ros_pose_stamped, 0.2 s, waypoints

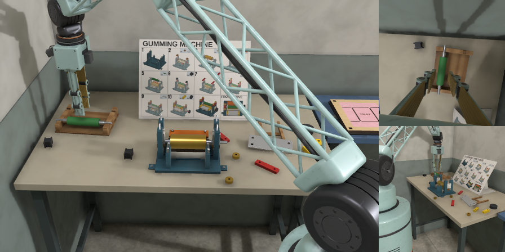R 719 -692 920, 0 0 -100, -8 -100 0, 43. Base. Camera 319 509 1627, 1 -84 -55, -100 -2 1
pose: {position: {x: 0.7194, y: -0.6920, z: 0.9204}, orientation: {x: -0.999, y: 0.039, z: 0.000, w: 0.001}}
gripper: {position: 0.0435}
base: {forward: 0.0000, left: 0.0000, turn_left: 0.000}

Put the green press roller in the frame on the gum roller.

pose: {position: {x: 0.7204, y: -0.6919, z: 0.9064}, orientation: {x: -0.999, y: 0.039, z: 0.000, w: 0.001}}
base: {forward: 0.0001, left: 0.0000, turn_left: 0.000}
